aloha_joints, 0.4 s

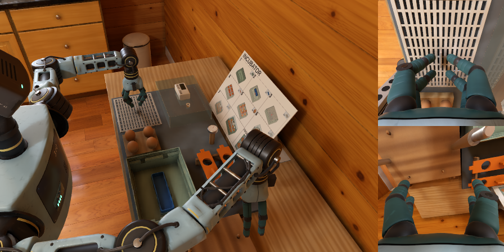R joints 97 11 -80 48 87 -103 -52, 595 -100 226, 0 0 -100, 0 100 0, 112, tips 19 -66 131, 19 66 131, -19 66 131, -19 -66 131. L joints 112 114 -112 101 -99 90 -1, 290 584 70, 0 0 -100, 99 17 0, 19, tips 19 18 131, 19 -18 131, -19 -18 131, -19 18 131. Torso joints 632. Base. Camera 388 -524 925, 9 73 -68, 99 -12 0
[1.957, 1.986, -1.962, 1.766, -1.729, 1.563, -0.017, 0.17, 0.019, 0.018, 0.131, 0.019, -0.018, 0.131, -0.019, -0.018, 0.131, -0.019, 0.018, 0.131, 1.694, 0.189, -1.392, 0.843, 1.526, -1.802, -0.912, 1.00, 0.019, -0.066, 0.131, 0.019, 0.066, 0.131, -0.019, 0.066, 0.131, -0.019, -0.066, 0.131, 0.632, 0.000, 0.000, 0.000]

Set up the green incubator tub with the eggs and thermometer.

[1.937, 1.980, -2.015, 1.755, -1.734, 1.491, -0.015, 0.10, 0.019, 0.014, 0.131, 0.019, -0.014, 0.131, -0.019, -0.014, 0.131, -0.019, 0.014, 0.131, 1.694, 0.189, -1.392, 0.842, 1.526, -1.802, -0.912, 1.00, 0.019, -0.066, 0.131, 0.019, 0.066, 0.131, -0.019, 0.066, 0.131, -0.019, -0.066, 0.131, 0.632, 0.000, 0.000, 0.000]
